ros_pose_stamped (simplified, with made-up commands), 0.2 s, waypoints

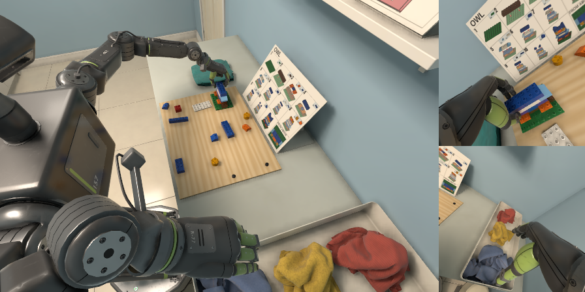R 370 -260 414, 0 0 -100, 100 0 0, 96, tips 15 -12 123, 21 106 124, 4 106 125, -13 107 122, -28 104 102. L 509 571 98, 3 -2 -100, -100 -10 -2, 38, tips 14 -21 124, 24 -74 125, 5 -74 125, -10 -42 57, -22 -41 52. Base. Camera 377 -349 820, 7 59 -80, 99 -16 -3
right_pose: {position: {x: 0.3703, y: -0.2605, z: 0.4142}, orientation: {x: -0.707, y: -0.707, z: 0.000, w: 0.001}}
right_gripper: {position: 0.0960}
right_thumb: {thumb_x: 0.0149, thumb_y: -0.0120, thumb_z: 0.1231}
right_index: {index_x: 0.0211, index_y: 0.1056, index_z: 0.1242}
right_middle: {middle_x: 0.0039, middle_y: 0.1063, middle_z: 0.1253}
right_ring: {ring_x: -0.0125, ring_y: 0.1067, ring_z: 0.1216}
right_little: {little_x: -0.0282, little_y: 0.1044, little_z: 0.1022}
left_pose: {position: {x: 0.5086, y: 0.5705, z: 0.0979}, orientation: {x: -0.740, y: 0.672, z: -0.016, w: 0.002}}
left_gripper: {position: 0.0377}
left_thumb: {thumb_x: 0.0139, thumb_y: -0.0214, thumb_z: 0.1240}
left_index: {index_x: 0.0241, index_y: -0.0740, index_z: 0.1249}
left_middle: {middle_x: 0.0055, middle_y: -0.0742, middle_z: 0.1248}
left_ring: {ring_x: -0.0105, ring_y: -0.0424, ring_z: 0.0570}
left_little: {little_x: -0.0220, little_y: -0.0415, little_z: 0.0518}
base: {forward: 0.0000, left: 0.0000, turn_left: 0.000}

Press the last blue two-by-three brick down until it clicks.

right_pose: {position: {x: 0.3703, y: -0.2607, z: 0.4141}, orientation: {x: -0.707, y: -0.707, z: 0.000, w: 0.001}}
left_pose: {position: {x: 0.5088, y: 0.5702, z: 0.0984}, orientation: {x: -0.740, y: 0.672, z: -0.017, w: 0.002}}
left_gripper: {position: 0.0419}
left_thumb: {thumb_x: 0.0149, thumb_y: -0.0184, thumb_z: 0.1240}
left_index: {index_x: 0.0240, index_y: -0.0756, index_z: 0.1248}
left_middle: {middle_x: 0.0065, middle_y: -0.0752, middle_z: 0.1248}
left_ring: {ring_x: -0.0105, ring_y: -0.0404, ring_z: 0.0630}
left_little: {little_x: -0.0220, little_y: -0.0405, little_z: 0.0558}
base: {forward: 0.0000, left: -0.0001, turn_left: 0.000}
